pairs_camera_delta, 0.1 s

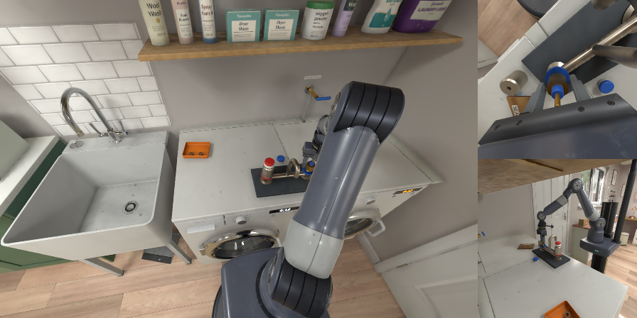R 325 30 810, 0 66 75, -98 -15 14, 50. Camera 722, 0 -67 -75

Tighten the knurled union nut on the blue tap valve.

position x=+0 y=+0 z=+0 rotation rx=+0.0 ry=-4.7 rz=-5.2
